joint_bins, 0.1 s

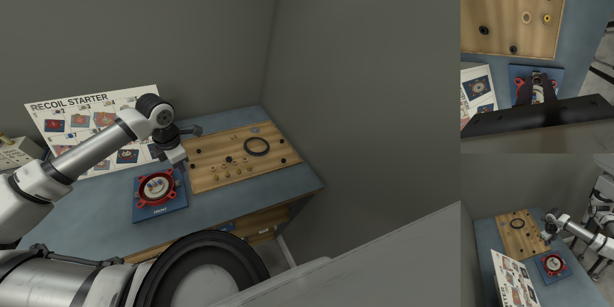R joints -71 95 77 130 78 95 12, 598 32 127, 2 -1 -100, -95 -31 -1, 19. Torso joints 644. Base. Camera 243 -25 571, 61 -21 -76, -32 -95 0

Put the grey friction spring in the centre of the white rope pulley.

119 126 126 124 129 132 149 19 128 128 128 128
